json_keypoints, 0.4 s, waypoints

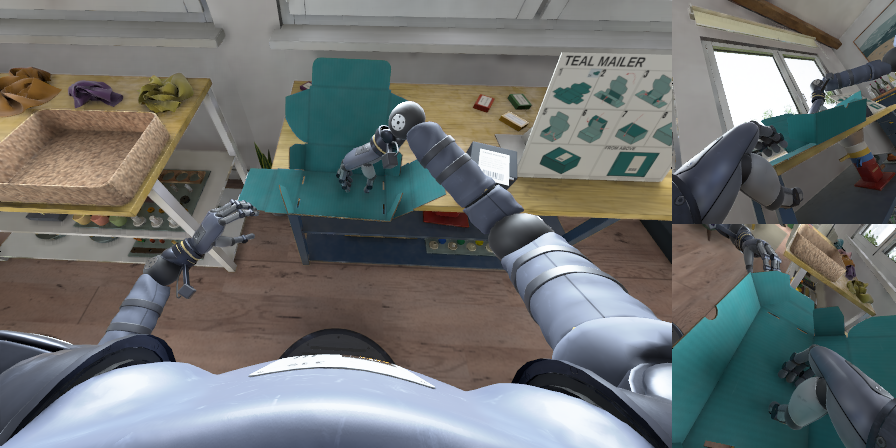R 553 -31 770, -10 -9 -99, 20 97 -11, 37, tips 15 21 124, 21 72 126, 4 73 124, -13 73 121, -27 75 109. L 431 242 750, 51 -71 -48, -45 26 -86, 62, tips 15 -8 125, 21 -85 125, 4 -86 126, -12 -86 122, -27 -85 110. Base. Head 3 59. Camera 113 3 1289, 52 3 -85, 5 -100 0
{"right": {"points": [565.4, -20.9, 888.8, 547.7, -59.3, 772.9, 559.1, -3.7, 766.8], "thumb": [15.1, 20.8, 124.5], "index": [21.4, 72.4, 125.6], "middle": [3.9, 73.3, 124.4], "ring": [-12.9, 72.8, 121.2], "little": [-27.4, 75.3, 109.4]}, "left": {"points": [369.1, 327.8, 807.4, 412.2, 253.0, 714.5, 448.9, 231.8, 785.1], "thumb": [15.0, -7.9, 124.7], "index": [21.5, -84.9, 125.4], "middle": [4.1, -85.6, 125.6], "ring": [-12.3, -86.0, 122.0], "little": [-27.0, -85.1, 110.3]}, "base": [0.0, 0.0, 0.000], "head": [0.054, 1.023]}

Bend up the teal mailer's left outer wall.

{"right": {"points": [567.1, -20.7, 869.4, 544.9, -67.7, 755.9, 558.3, -1.0, 746.4], "thumb": [14.9, 20.7, 124.5], "index": [22.0, 76.8, 126.4], "middle": [2.9, 90.1, 130.4], "ring": [-13.0, 72.9, 121.1], "little": [-27.3, 75.5, 109.2]}, "left": {"points": [352.1, 289.9, 722.5, 418.0, 214.2, 644.8, 436.8, 195.4, 723.0], "thumb": [15.2, -8.5, 124.9], "index": [21.4, -85.0, 125.4], "middle": [4.2, -85.6, 125.6], "ring": [-12.4, -86.2, 122.0], "little": [-28.0, -88.6, 108.9]}}
